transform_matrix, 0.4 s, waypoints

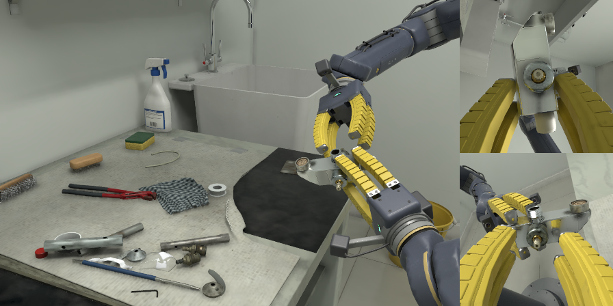R 420 -49 233, -18 91 -37, 83 -6 -55, 44. L 394 -2 213, 64 -74 21, 20 42 89, 38. Camera 311 674 493, 39 -85 -36, -91 -42 1
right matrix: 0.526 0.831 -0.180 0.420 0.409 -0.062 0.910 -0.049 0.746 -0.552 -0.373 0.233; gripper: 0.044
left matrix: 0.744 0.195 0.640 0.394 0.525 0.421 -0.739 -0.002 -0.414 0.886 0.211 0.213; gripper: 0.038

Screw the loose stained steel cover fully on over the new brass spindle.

right matrix: 0.073 0.903 -0.424 0.431 0.670 0.271 0.691 -0.044 0.739 -0.334 -0.585 0.271; gripper: 0.051
left matrix: 0.753 0.186 0.631 0.395 0.519 0.421 -0.744 -0.002 -0.404 0.888 0.221 0.214; gripper: 0.027
